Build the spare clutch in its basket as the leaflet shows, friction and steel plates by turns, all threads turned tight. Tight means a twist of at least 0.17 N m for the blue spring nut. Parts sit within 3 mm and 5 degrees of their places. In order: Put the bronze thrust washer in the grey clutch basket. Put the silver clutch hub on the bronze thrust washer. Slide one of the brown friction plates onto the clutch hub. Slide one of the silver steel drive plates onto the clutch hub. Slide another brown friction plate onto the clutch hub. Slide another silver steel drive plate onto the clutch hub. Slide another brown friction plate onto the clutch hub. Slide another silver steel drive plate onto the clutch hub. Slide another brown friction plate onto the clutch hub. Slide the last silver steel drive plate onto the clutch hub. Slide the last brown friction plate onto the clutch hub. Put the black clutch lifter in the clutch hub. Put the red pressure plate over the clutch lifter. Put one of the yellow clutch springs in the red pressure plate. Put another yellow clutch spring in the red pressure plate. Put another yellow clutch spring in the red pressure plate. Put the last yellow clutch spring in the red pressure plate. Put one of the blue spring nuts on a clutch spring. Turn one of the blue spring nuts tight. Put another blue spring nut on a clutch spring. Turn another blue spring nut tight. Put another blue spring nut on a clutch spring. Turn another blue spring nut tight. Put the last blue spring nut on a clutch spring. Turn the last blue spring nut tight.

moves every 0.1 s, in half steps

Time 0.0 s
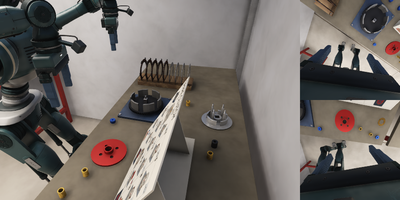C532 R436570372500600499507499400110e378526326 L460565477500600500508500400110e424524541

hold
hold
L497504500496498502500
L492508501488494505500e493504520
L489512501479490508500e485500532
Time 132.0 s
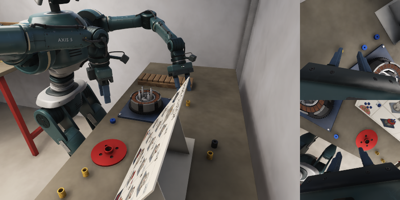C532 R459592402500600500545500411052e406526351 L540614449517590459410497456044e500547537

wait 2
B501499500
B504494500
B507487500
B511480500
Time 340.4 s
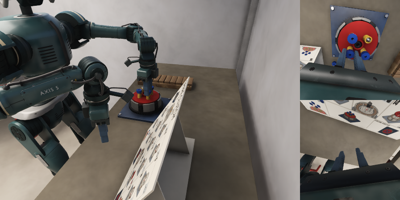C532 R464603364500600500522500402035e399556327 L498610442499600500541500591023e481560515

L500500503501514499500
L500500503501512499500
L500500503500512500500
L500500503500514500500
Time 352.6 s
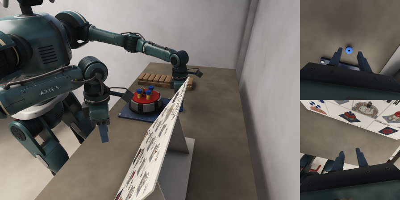C532 R464603364500600500522500402035e399556327 L535626441507600493489494401046e479568499

L499498499505432510500
L499498499505434510500
L500498497505440510500
L500498497503452508500
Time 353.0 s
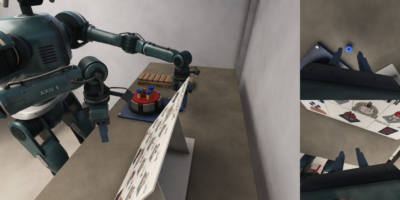C532 R464603364500600500522500402035e399556327 L535626441502600499535499406046e477567490

L499500499502466504500
L500500500501480501500
L500500500501492501500
hold
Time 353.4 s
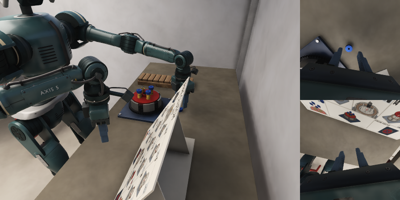C532 R464603364500600500522500402035e399556327 L535626441500600500547500412046e477566487

hold
hold
L500510503
L500520506
L499530507
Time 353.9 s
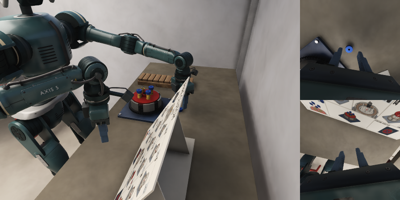C532 R464603364500600500522500402035e399556327 L535628441500600500547500412046e476567487

L500534506
L500532503
L500522500
L500510500
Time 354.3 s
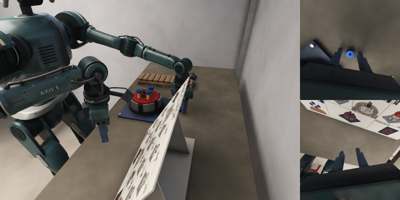C532 R464603364500600500522500402035e399556327 L535634442500600500547500412046e476570486

hold
L500500500
hold
L500500500500500500460
L500500500500500500460
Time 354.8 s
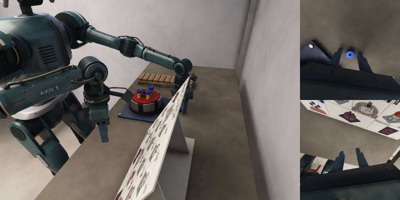C532 R464603364500600500522500402035e399556327 L535634442500600500547500412043e475570486

L500500500500500500460
L500500500500500500466
hold
hold
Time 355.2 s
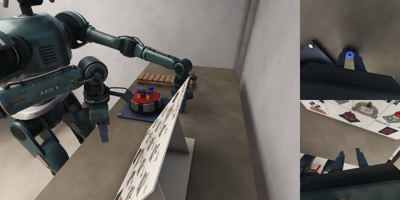C532 R464603364500600500522500402035e399556327 L535634442500600500547500412023e475570486

hold
L500492500
L500482500
L493468502500502500500e510486528
L485454505e516482546
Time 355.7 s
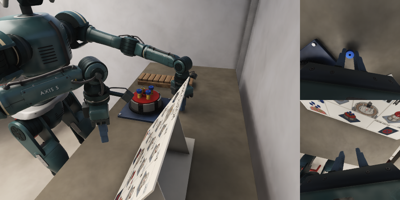C532 R464603364500600500522500402035e399556327 L534631442500600500546500411023e477568489

L468442512500506500500
L453434514499510501500
L440430519499512501500
L432430523501512501500
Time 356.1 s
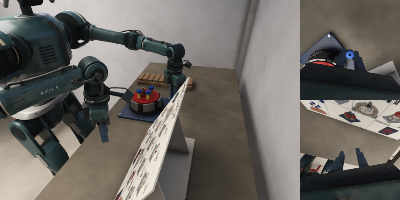C532 R464603364500600501522500402035e399556327 L525617445501600500541499409023e480566504

L429430523501512501500
L428432521500512503500
L425442524500514503500
L424456526501514501500e497478551
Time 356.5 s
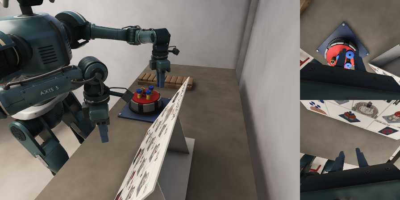C532 R464603364500600501522500402035e399556327 L510603450500600500532500405023e480563517

L424478526501512501500e497472548
L426500523500510503500e494490543
L437516519500510503500e492510533
L453524514e493514523
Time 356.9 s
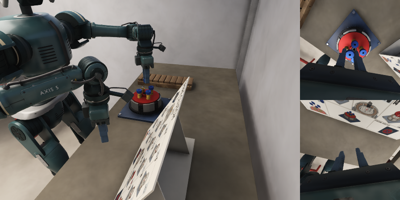C532 R464603364500600501522500402035e399556327 L494602455500600500524500403023e479561526

L475520507500504500500
L490514502
hold
hold
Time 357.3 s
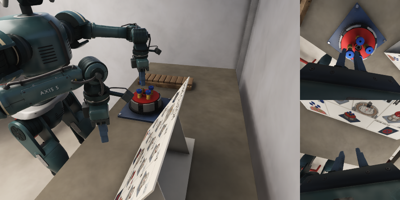C532 R464603364500600500522500402035e399556327 L491605456500600500522500402023e478563528

hold
L500504500
L500510500
L500512500
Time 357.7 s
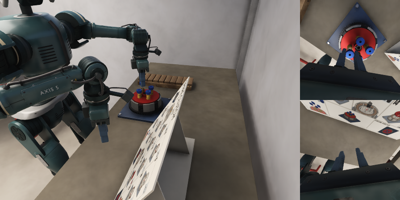C532 R464603364500600500522500402035e399556327 L491606455500600500522500402023e478563528

L500512500
L500510500
L500508500
hold
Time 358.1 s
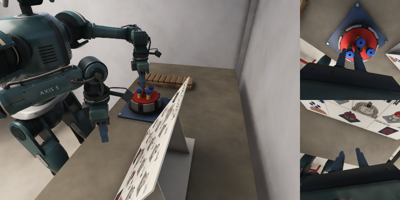C532 R464603364500600500522500402035e399556327 L491608455500600500522500402023e478564528

hold
hold
L500500500500510500500
L500502500500526500500
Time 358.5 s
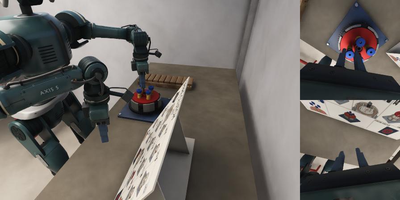C532 R464603364500600500522500402035e399556327 L491608455500600500517500401023e478564528

L500504500500542500500
L500504500500556500500
L500504500500570500500
L501502501500582500500
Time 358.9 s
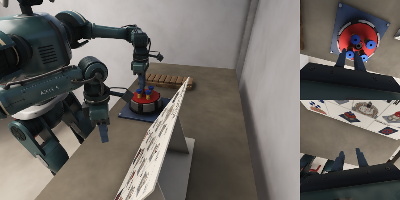C532 R464603364500600500522500402035e399556327 L491609455500600500472500404023e478564528

L503502500500590500500
L503504500500592500500
L501504499500592500500
L500506500500594500500
